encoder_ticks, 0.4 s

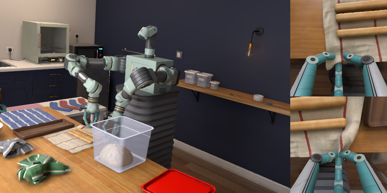R joints 94 24 -116 119 -126 80 15, 407 -84 920, 7 0 -100, -50 -87 -3, 1, tips 0 -9 146, 7 5 145, -6 3 144. L joints 99 18 -133 133 -156 81 46, 404 103 911, 38 1 -93, 47 -86 18, 22, tips 0 21 145, 16 -9 144, -15 -9 144. Torso joints 435. Base. Camera 1419 1318 1579, -70 -67 -25, -70 71 9
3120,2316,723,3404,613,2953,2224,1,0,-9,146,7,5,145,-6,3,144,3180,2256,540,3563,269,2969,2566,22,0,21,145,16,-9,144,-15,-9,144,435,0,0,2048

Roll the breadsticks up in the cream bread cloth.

3120,2316,723,3404,613,2953,2225,0,0,-7,144,5,3,143,-5,3,143,3197,2278,568,3517,416,2889,2484,0,0,12,143,6,-4,140,-5,-3,141,435,0,0,2048
